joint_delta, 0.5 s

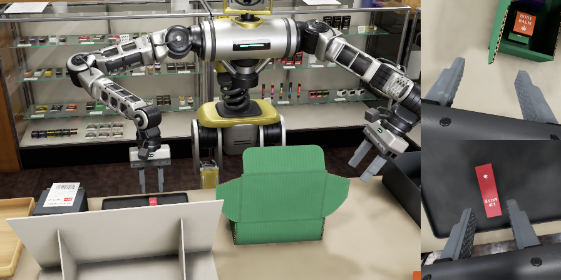R joints 28 79 -51 124 61 -70 44, 349 -332 67, 18 0 -98, 2 -100 0, 38. L joints 73 31 -55 60 92 -93 -66, 570 170 218, -2 -50 -87, -100 3 0, 60. Torso joints 446. Base. Camera 1477 -343 818, -87 14 -47, 15 99 0

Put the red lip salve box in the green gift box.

R484429479416449523477500 B500500500
